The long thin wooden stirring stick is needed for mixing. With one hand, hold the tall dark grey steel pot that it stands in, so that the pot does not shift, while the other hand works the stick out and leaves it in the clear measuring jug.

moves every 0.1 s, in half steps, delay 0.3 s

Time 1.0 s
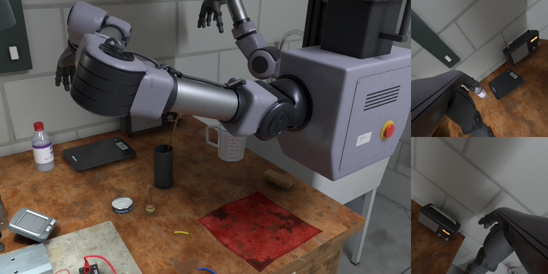C526 R512560604500600500443500582096t515488623i526605624m505606625r484606622l460602603e554576548 L429585492500600500557500418096t515512623i526395624m505394625r484394622l460398603e468546394

hold
B497501501
B489503505
B478505511
B466508516
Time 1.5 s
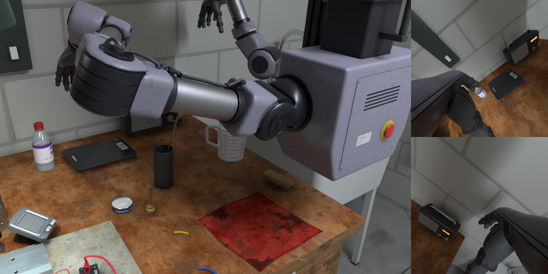C526 R512560604500600500443500582096t515488623i526605624m505606625r484606622l460602603e554576548 L429585492500600500557500418096t515512623i526395624m505394625r484394622l460398603e468546394

B457510520
B450512523
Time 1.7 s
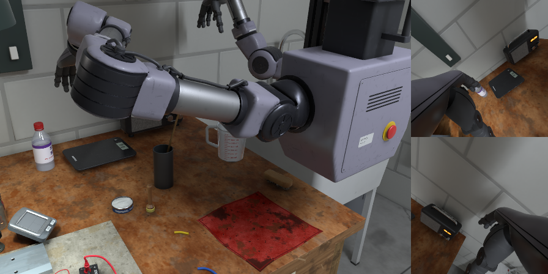C526 R511559600500600500442500582096t515488623i526605624m505606625r484606622l460602603e554576546 L429585488500600500558500418096t515512623i526395624m505394625r484394622l460398603e469545391

B443513527
B439514529
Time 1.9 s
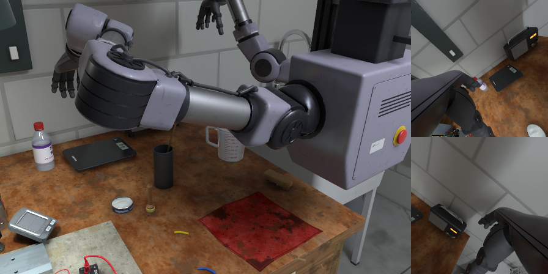C526 R511560590500600500440500580096t515488623i526605624m505606625r484606622l460602603e555576538 L432585476500600500560500420096t515512623i526395624m505394625r484394622l460398603e474545381

B438514529
B436515530
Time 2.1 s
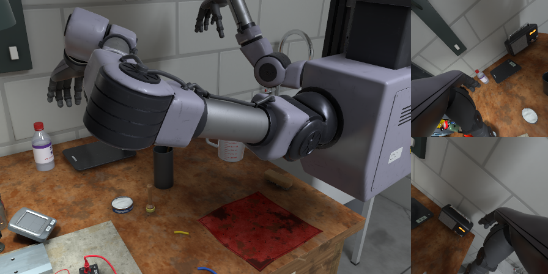C526 R510559576500600500437500578096t515488623i526605624m505606625r484606622l460602603e556576527 L436585459500600500563500422096t515512623i526395624m505394625r484394622l460398603e481546367

B439514528
B443513527
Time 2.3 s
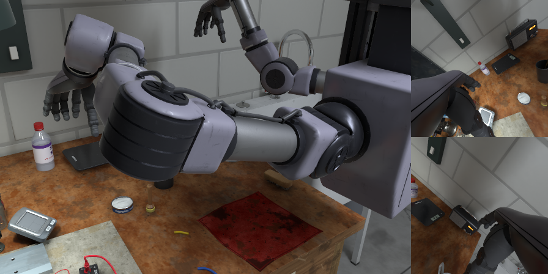C526 R511560559500600500433500575096t515488623i526605624m505606625r484606622l460602603e559576513 L441585439500600500567500425096t515512623i526395624m505394625r484394622l460398603e490546350

B449511524
B458510520
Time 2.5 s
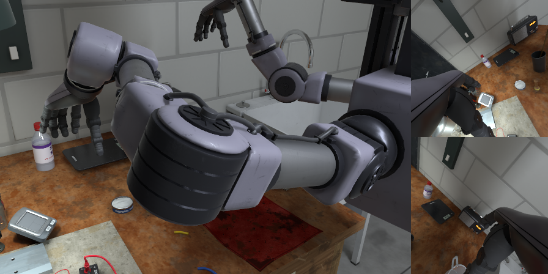C526 R512560542500600500430500572096t515488623i526605624m505606625r484606622l460602603e562576498 L448585418500600500570500429096t515512623i526395624m505394625r484394622l460398603e501546332

B466508516
B476506511
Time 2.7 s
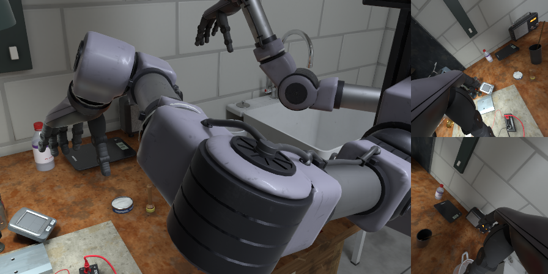C526 R513560527500600500427500569096t515488623i526605624m505606625r484606622l460602603e565576484 L455585401500600500573500431096t515512623i526395624m505394625r484394622l460398603e511546316

B487503506
hold
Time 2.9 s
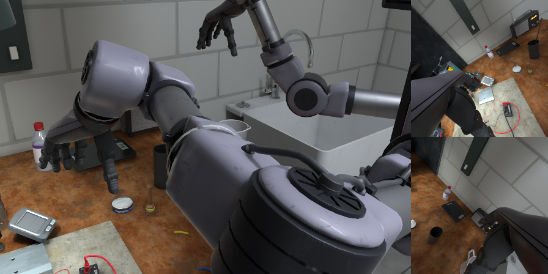C526 R515560516500600500425500566096t515488623i526605624m505606625r484606622l460602603e568576474 L460585388500600500575500434096t515512623i526395624m505394625r484394622l460398603e520546304

hold
hold
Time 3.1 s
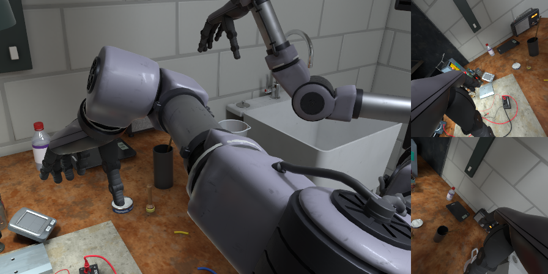C526 R516560511500600500424500565096t515488623i526605624m505606625r484606622l460602603e570576468 L463585382500600500576500435096t515512623i526395624m505394625r484394622l460398603e525546297

hold
hold
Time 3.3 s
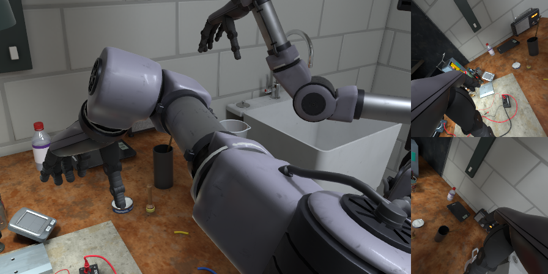C526 R516560511500600500424500565096t515488623i526605624m505606625r484606622l460602603e571576467 L463585382500600500576500435096t515512623i526395624m505394625r484394622l460398603e526546296

hold
hold
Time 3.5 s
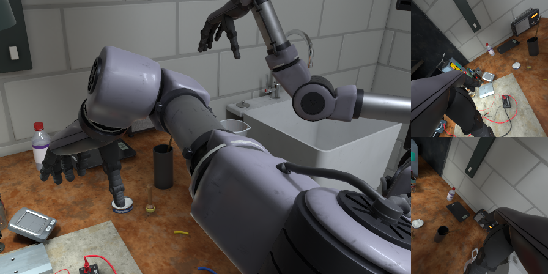C526 R516560511500600500424500565096t515488623i526605624m505606625r484606622l460602603e571576467 L463585382500600500576500435096t515512623i526395624m505394625r484394622l460398603e526546296

Rr501494501l500499500
Rr503467498l504482506
Rr505439474l510452499
Rr504447453l512440473
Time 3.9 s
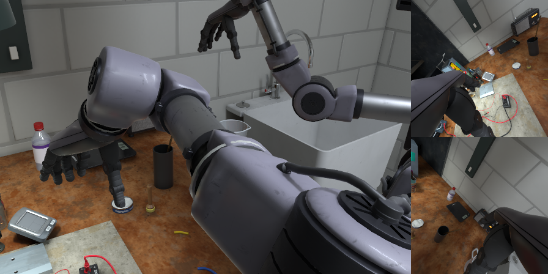C526 R516560511500600500424500565096t515488623i526605624m505606625r484606622l460602603e571576467 L463585382500600500576500435096t515512623i526395624m505394625r484394622l460398603e526546296

Rr501474452l507461454
Rr500495472l502487461
